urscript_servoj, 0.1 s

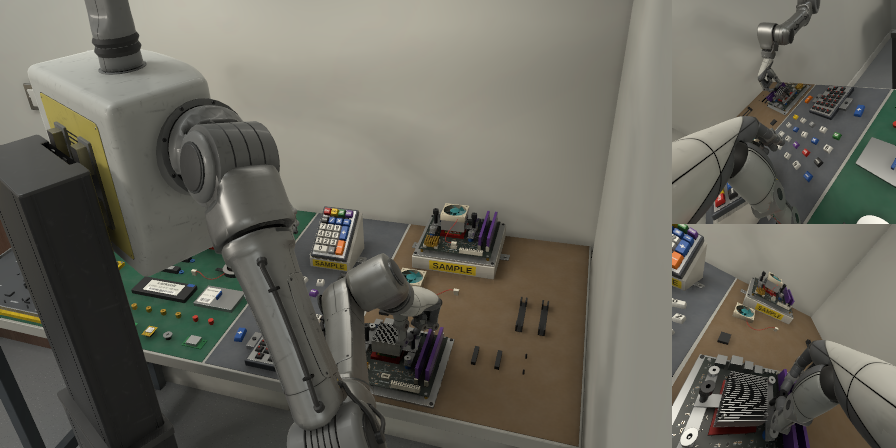R joints -14 44 -39 132 -6 -66 54, 385 -263 65, 2 2 -100, 100 3 2, 1, tips 18 39 122, 19 62 123, 7 49 68, -11 46 61. L joints 27 72 -65 139 58 -42 -11, 377 192 134, 0 0 -100, -14 99 0, 104, tips 9 10 133, 25 -112 135, 7 -113 135, -11 -113 131. Torso joints 906. Base. Camera -307 -903 880, 54 67 -51, 75 -66 -7
servoj([-0.2441, 0.7688, -0.6732, 2.3097, -0.1102, -1.1448, 0.9414]) # right
rq_move(253) # right
set_thumb([0.018, 0.039, 0.122]) # right
set_index([0.019, 0.062, 0.123]) # right
set_middle([0.007, 0.049, 0.068]) # right
set_ring([-0.011, 0.046, 0.061]) # right
servoj([0.4750, 1.2545, -1.1296, 2.4310, 1.0130, -0.7285, -0.2000]) # left
rq_move(0) # left
set_thumb([0.009, 0.010, 0.133]) # left
set_index([0.025, -0.112, 0.135]) # left
set_middle([0.007, -0.113, 0.135]) # left
set_ring([-0.011, -0.113, 0.131]) # left
set_torso([0.906])
set_base([0.000, 0.000, 0.0000])

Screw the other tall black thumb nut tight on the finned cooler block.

servoj([-0.2565, 0.4408, -0.6302, 2.2428, -0.4188, -1.5132, 1.1742]) # right
rq_move(255) # right
set_thumb([0.017, 0.050, 0.118]) # right
set_index([0.021, 0.052, 0.118]) # right
servoj([0.4763, 1.2522, -1.1303, 2.4285, 1.0138, -0.7293, -0.2006]) # left
set_base([0.000, 0.000, -0.0005])
